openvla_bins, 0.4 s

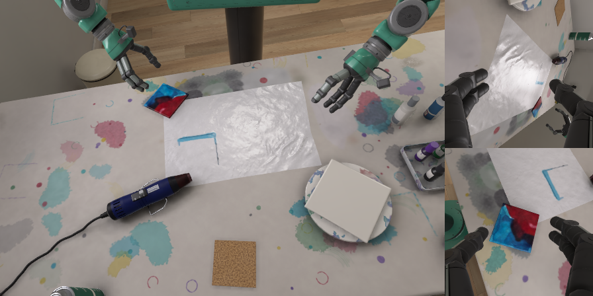R -219 -221 824, 61 60 52, -24 77 -60, 90, tips 0 -54 146, 12 53 147, -12 53 147. L 267 -120 716, -59 69 43, -63 -5 -78, 89, tips 0 54 145, 12 -52 147, -12 -53 147. Camera 1439, -10 -48 -87

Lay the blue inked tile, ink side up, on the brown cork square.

133 143 159 141 168 160 182 128 128 128 128 128 128 128 128 128 128 128 128 128 128 128 181 128 128 128 128 128 128 128 128 128
